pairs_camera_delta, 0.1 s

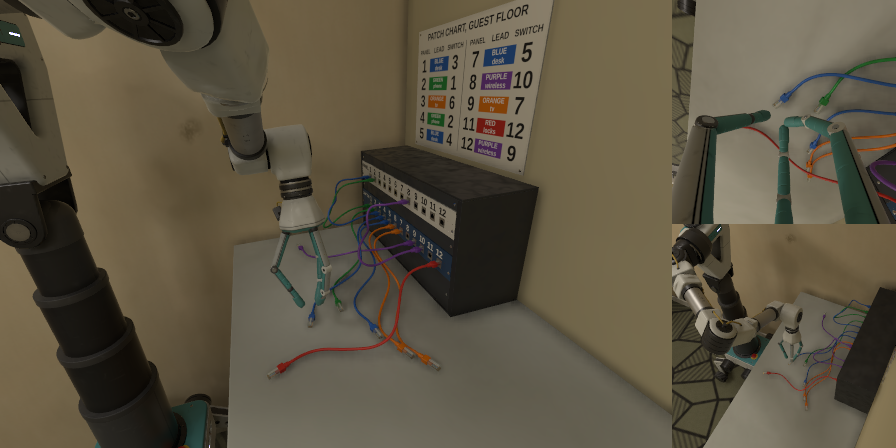R -39 146 627, 16 97 20, 97 -19 16, 16, tips 0 -29 199, 6 3 200, -6 3 200. Base. Camera 1262, -6 -92 -40

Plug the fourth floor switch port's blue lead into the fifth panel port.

position x=-2 y=+18 z=+23 rotation rx=+0.7 ry=+3.1 rz=+1.5 grip=-1 thumb thumb_x=+0 thumb_y=+0 thumb_z=+0 index index_x=+0 index_y=+0 index_z=+0 middle middle_x=+1 middle_y=+0 middle_z=+0 | base forward=+0 left=+0 turn_left=+0.0
